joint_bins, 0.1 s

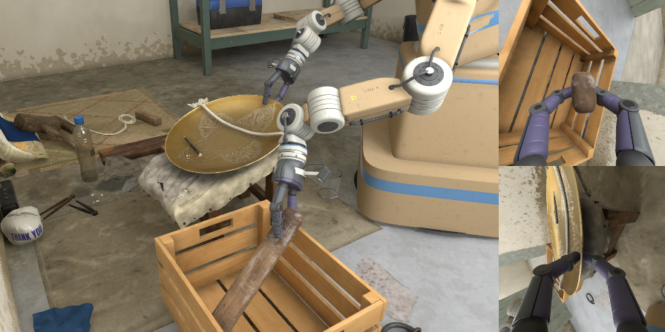R joints 83 -7 -79 61 -31 -27 -114, 556 162 345, 39 62 -68, -36 -58 -73, 0, tips 0 -10 146, 0 5 146. L joints 37 51 -10 70 -32 -75 -74, 420 709 278, 0 69 -73, 26 70 66, 19, tips 0 18 145, 0 -17 145. Torso joints 9. Camera 325 1397 807, 20 -85 -48, -97 -23 0

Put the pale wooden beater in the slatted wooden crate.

128 128 128 128 128 128 128 1 128 128 128 128 128 128 132 126 116 118 138 135 127 9 128 128 128 128 128 128 128
